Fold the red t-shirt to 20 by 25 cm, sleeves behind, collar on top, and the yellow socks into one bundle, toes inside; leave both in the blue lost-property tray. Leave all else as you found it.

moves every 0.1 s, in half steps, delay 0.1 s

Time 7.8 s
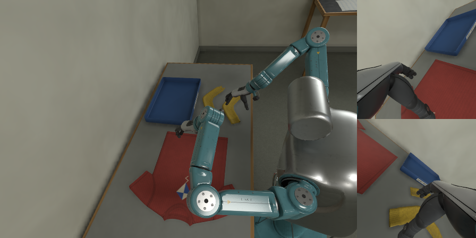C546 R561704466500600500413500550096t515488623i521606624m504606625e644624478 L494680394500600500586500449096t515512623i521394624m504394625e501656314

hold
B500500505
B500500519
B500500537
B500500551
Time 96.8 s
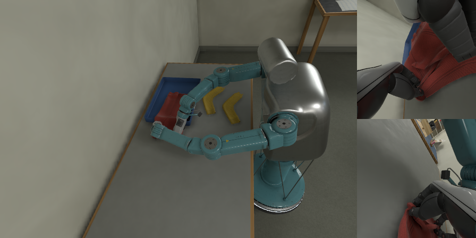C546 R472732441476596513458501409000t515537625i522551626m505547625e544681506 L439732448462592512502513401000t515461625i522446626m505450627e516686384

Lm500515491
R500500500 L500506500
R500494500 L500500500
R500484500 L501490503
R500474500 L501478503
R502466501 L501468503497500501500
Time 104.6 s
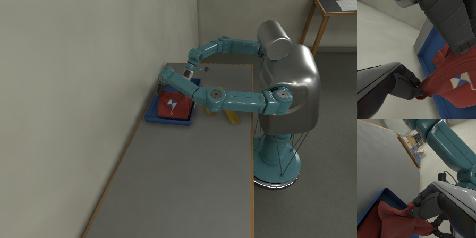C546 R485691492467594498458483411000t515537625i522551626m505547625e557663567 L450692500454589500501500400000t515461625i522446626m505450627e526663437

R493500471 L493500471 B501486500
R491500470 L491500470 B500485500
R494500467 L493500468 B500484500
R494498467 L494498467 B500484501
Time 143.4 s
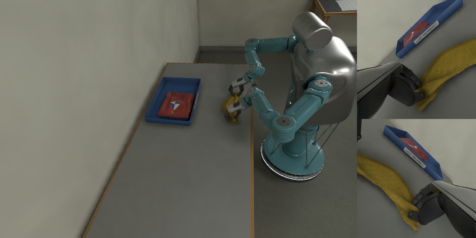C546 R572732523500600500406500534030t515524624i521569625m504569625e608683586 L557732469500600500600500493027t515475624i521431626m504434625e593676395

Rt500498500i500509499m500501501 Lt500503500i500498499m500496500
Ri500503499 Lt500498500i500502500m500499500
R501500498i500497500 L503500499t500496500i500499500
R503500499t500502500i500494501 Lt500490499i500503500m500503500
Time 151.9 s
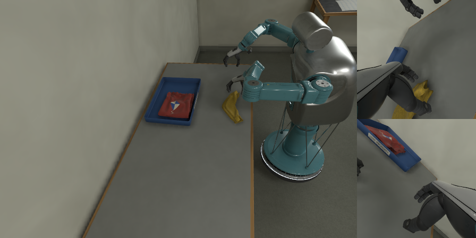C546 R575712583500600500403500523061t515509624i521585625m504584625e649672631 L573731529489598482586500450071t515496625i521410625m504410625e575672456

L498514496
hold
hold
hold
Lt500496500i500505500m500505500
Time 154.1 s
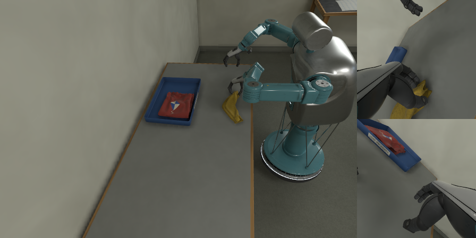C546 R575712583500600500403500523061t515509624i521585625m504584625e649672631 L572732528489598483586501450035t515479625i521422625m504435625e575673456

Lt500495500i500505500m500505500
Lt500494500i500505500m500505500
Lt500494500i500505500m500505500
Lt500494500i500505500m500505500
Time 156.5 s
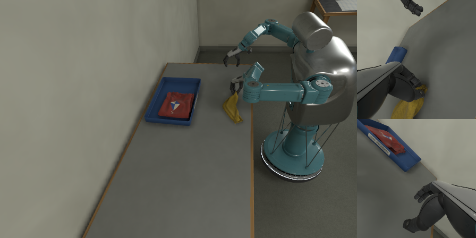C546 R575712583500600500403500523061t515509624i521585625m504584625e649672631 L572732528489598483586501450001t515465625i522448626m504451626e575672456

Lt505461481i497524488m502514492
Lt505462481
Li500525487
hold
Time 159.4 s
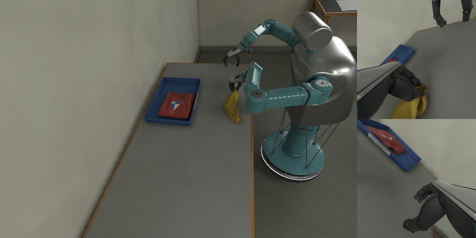C546 R575712583500600500403500523061t515509624i521585625m504584625e649672631 L570721522504599510590500456000t516463625i522448626m505451627e575673433

L488490475522494489500
L488492475521494490500
L489492473523494491500
L489494473524494490500
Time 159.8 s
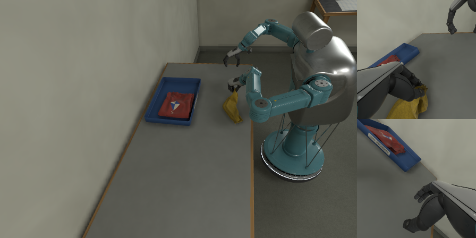C546 R575712583500600500403500523061t515509624i521585625m504584625e649672631 L567719518511596526592500460000t516463625i523448626m505452627e578677420

L489496473524494490500
L490496476520494492500
L490498479517494492500
L494500484513496495500
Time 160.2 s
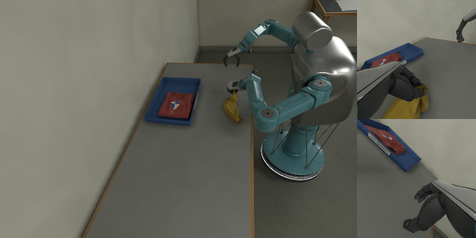C546 R575712583500600500403500523061t515509624i521585625m504584625e649672631 L565717513516590541593500464000t516463625i523448626m505451627e583680410

L496502488509498497500
L497500493
L498500499501500498500
hold
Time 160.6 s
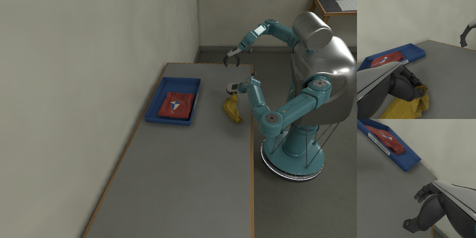C546 R575712583500600500403500523061t515509624i521585625m504584625e649672631 L565717511517587547594500465000t516463625i523448626m505451627e585681407

L500500500
hold
L499500497503498499500
L497502493506498499500
L495504489509498497500
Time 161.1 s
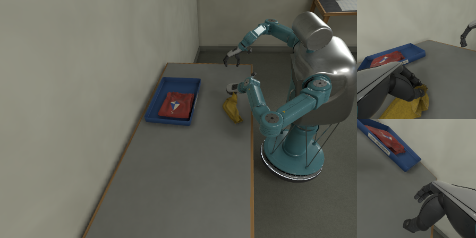C546 R575712583500600500403500523061t515509624i521585625m504584625e649672631 L565717511517586548594500466000t516463625i523448626m505451627e585682406

L494504484512496496500
L493506478516494494500e524506465
L493508476519494494500e530506460
L491512474522494493500
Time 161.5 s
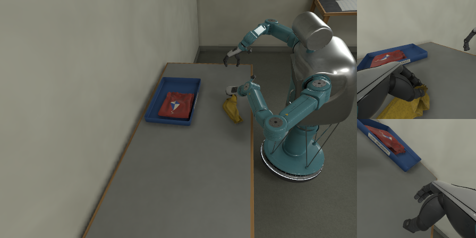C546 R575712583500600500403500523061t515509624i521585625m504584625e649672631 L563718507518580557595500469000t516463625i523448626m505451627e590683399

L492514473522494493500
L490516472522494493500
L492518473523494494500
L491520474523494494500
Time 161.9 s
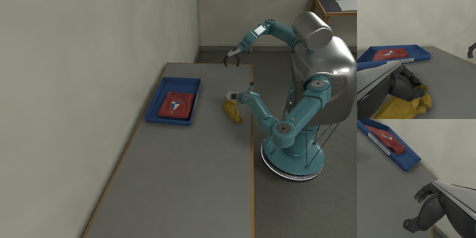C546 R575712583500600500403500523061t515509624i521585625m504584625e649672631 L561721502520569569596500473000t516463625i523448626m505451627e598686391

L491524474522496493500
L491526477521496495500
L495526479519496496500
L495520482515498496500
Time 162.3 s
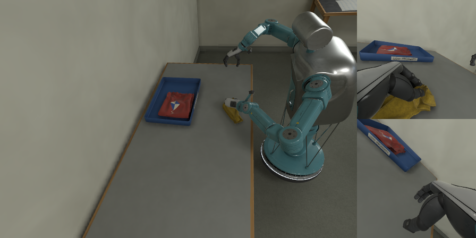C546 R575712583500600500403500523061t515509624i521585625m504584625e649672631 L560725498520557580597500476000t516463625i523448626m505451627e603689387

L497516486512498496500
L498512492
hold
hold
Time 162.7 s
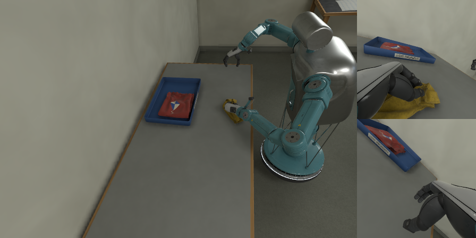C546 R575712583500600500403500523061t515509624i521585625m504584625e649672631 L559728495520550584597500477000t516463625i523448626m505451627e605691386

hold
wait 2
L499500494
L497502491
L496502488
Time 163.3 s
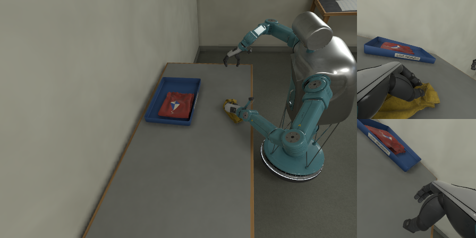C546 R575712583500600500403500523061t515509624i521585625m504584625e649672631 L559728495520550584597500477000t516463625i523448626m505451627e606690385

L496502488
L498502492
hold
hold
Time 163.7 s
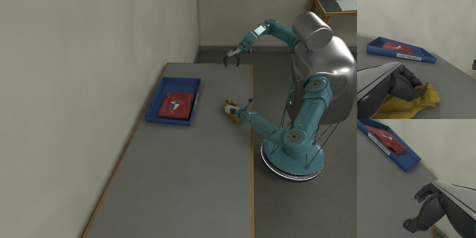C546 R575712583500600500403500523061t515509624i521585625m504584625e649672631 L559728493520550584597500477000t516463625i523448626m505451627e606689385

hold
Lt501484494i498510495m499505496
Lt500497498i498498499m499493499
Lt499511500i499485500m499482500
Lt499517500i499481500m500479501
Lt500518500i499481499m500485499
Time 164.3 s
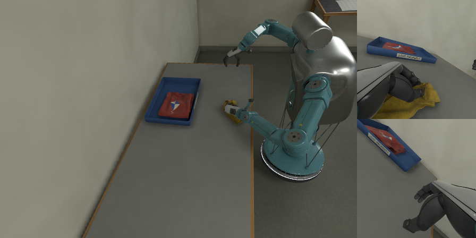C546 R575712583500600500403500523061t515509624i521585625m504584625e649672631 L559728493520550584597500477011t515466624i521440626m504440626e606689385

Lt500510500i500491499m500490499
Lt500503500
Lm500497500
hold
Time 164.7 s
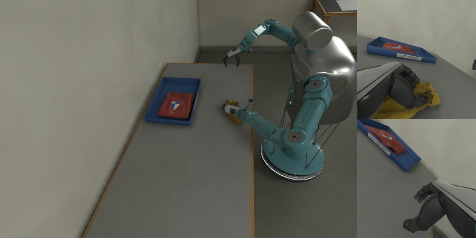C546 R575712583500600500403500523061t515509624i521585625m504584625e649672631 L559728493520550584597500477038t515480625i521427625m504427625e606689385

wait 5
L492498504
L485498511
L480498511
L480498508
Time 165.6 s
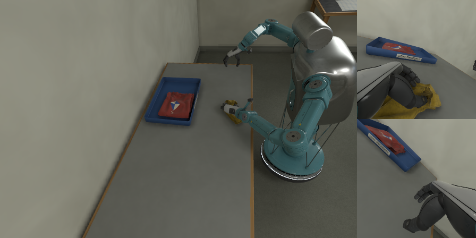C546 R575712583500600500403500523061t515509624i521585625m504584625e649672631 L557728494520550584597500477038t515479625i521427625m504427625e604689386

L478494507
L477494506497500501500
L479492505
L484492501497500501500
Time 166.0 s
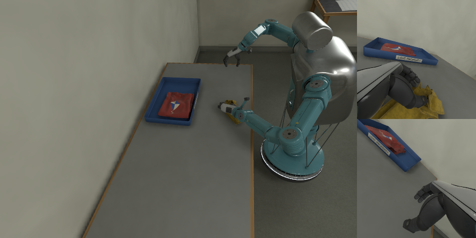C546 R575712583500600500403500523061t515509624i521585625m504584625e649672631 L552727496520551584597500477038t515479625i521427625m504427625e601687389

L489490495497500501500
L490488490496500502500
L491486484496500502500e499470494
L494484481496500499500
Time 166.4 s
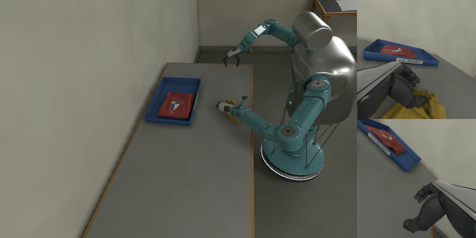C546 R575712583500600500403500523061t515509624i521585625m504584625e649672631 L550725494519553582597500477038t515479625i521427625m504427625e600683388

L496488488
L498496496
hold
hold
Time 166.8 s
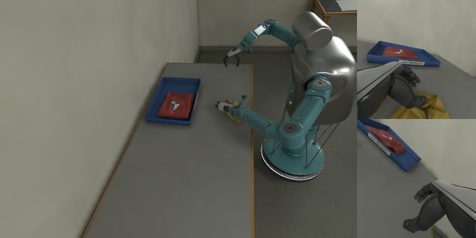C546 R575712583500600500403500523061t515509624i521585625m504584625e649672631 L549723492520554582597500477038t515479625i521427625m504427625e600679388

hold
hold
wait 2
L504498501496498502500t500503500i500497500m500497500
L507494500493496503500t500505500i500495500m500495500
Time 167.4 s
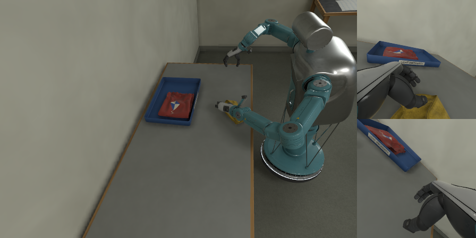C546 R575712583500600500403500523061t515509624i521585625m504584625e649672631 L549723492519555581597500477038t515480625i521426625m504426625e600680388

L510492500488494504500
L511488498482494505500
L514486497479492505500
L516484499477490506500
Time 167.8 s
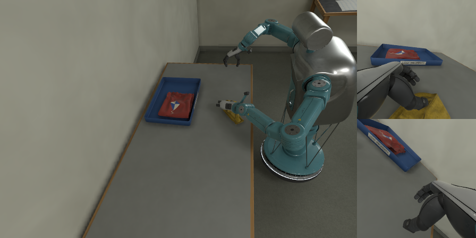C546 R575712583500600500403500523061t515509624i521585625m504584625e649672631 L551721492513565575598501482047t515484625i521422625m504422625e601681387

L517486500477490506500
L519488501477490506500
L517492500475490505500
L517494500475490505500
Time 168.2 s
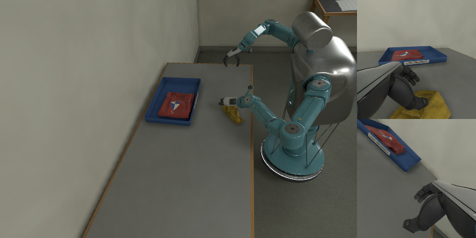C546 R575712583500600500403500523061t515509624i521585625m504584625e649672631 L554719491505577563599502490047t515484625i521422625m504422625e599679388

L516496501475490505500
L515498503474488502500
L515498503476488500500
L515500503477486499500
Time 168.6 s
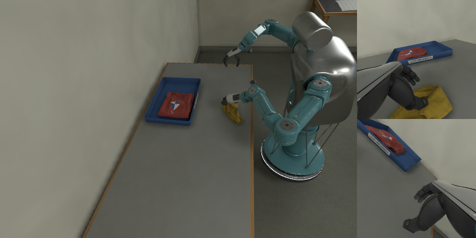C546 R575712583500600500403500523061t515509624i521585625m504584625e649672631 L557719491498587548600503498047t515484625i521422625m504422625e594678394

L515500503477486499500e463484543
L515502503476486500500e463482547
L514502505476486500500
L514502505476488500500
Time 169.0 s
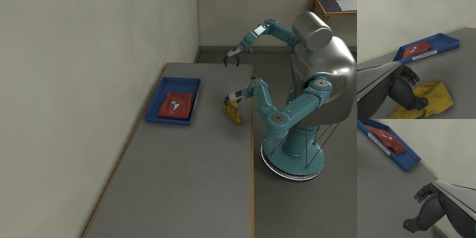C546 R575712583500600500403500523061t515509624i521585625m504584625e649671631 L560719491494594533600504508047t515484625i521422625m504422625e586675403

L514502505476488500500
L514504505476486500500
L514502505476486500500
L515506506476486500500
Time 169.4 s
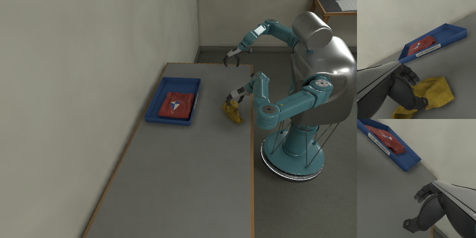C546 R575712583500600500403500523061t515509624i521585625m504584625e649672631 L563720491491598515598506516047t515484625i521422625m504422625e580673416

L514514507477486499500e477482566
L514524507479486498500e480476564
L509530504484490499500e488478550
L504534501491494499500e494484530
